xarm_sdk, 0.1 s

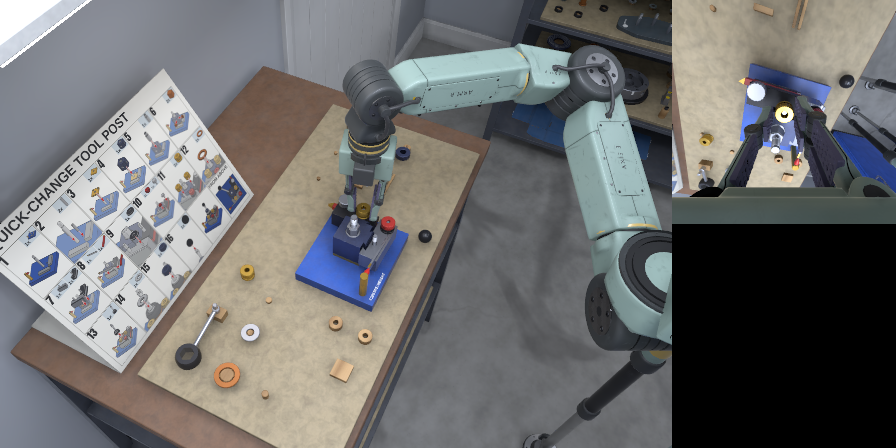R 673 -25 124, 0 0 -100, -95 -31 0, 27. Base. Camera 421 551 906, 28 -53 -80, -87 -48 1
arm.set_servo_cartesian([672.9, -24.5, 124.4, 179.9, 0.2, -71.7])
arm.set_gripper_position(193)
base.move(0.0, 0.0, 0.0)

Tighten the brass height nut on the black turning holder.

arm.set_servo_cartesian([672.4, -23.7, 124.4, 179.9, 0.2, -45.2])
